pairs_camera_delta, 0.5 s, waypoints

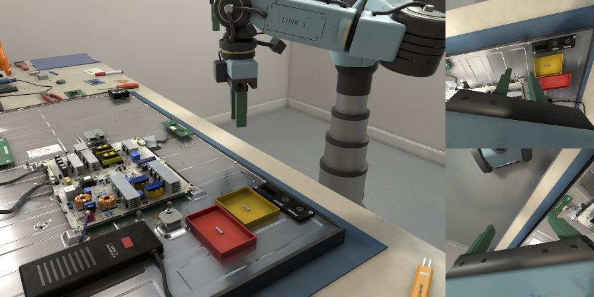R -7 -373 1118, 3 90 43, -20 42 -88, 110. L 32 -63 749, 3 90 44, 18 43 -89, 34. Camera 1245, -3 -90 -43

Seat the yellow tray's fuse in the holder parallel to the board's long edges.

R: position x=+0 y=+0 z=+0 | L: position x=+13 y=+138 z=-53 rotation rx=-0.5 ry=-20.3 rz=-9.7
